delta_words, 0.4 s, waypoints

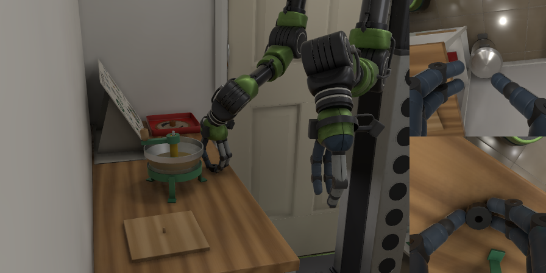R 23 551 1280, 0 100 0, 76 0 -65, 23, tips 0 -21 145, 12 19 146, -12 20 147. L 212 360 714, 0 100 0, 4 0 -100, 30, tips 0 24 146, 12 -23 147, -12 -23 147. Base. Camera 569, 0 34 94, 100 1 0

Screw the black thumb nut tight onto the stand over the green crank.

R up 4 away 1 cw 1 close 17t500509497i500496498m500494498 L right 0 open 1i500500500m500499500 B500499500
